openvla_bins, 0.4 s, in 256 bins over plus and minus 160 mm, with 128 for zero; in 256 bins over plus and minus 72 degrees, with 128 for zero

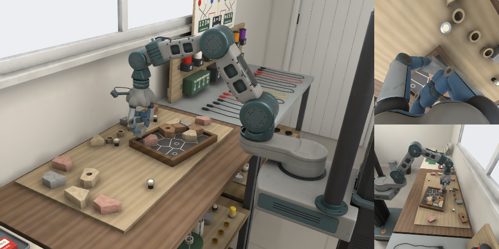R -176 6 1420, -6 91 42, 52 -33 78, 49, tips 0 -34 158, -23 0 97, 0 34 159, 15 0 130. Base. Camera 719, 6 -90 -42

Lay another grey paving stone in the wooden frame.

134 127 138 128 139 134 54 128 128 128 128 128 128 128 128 128 128 128 128 128 128 128
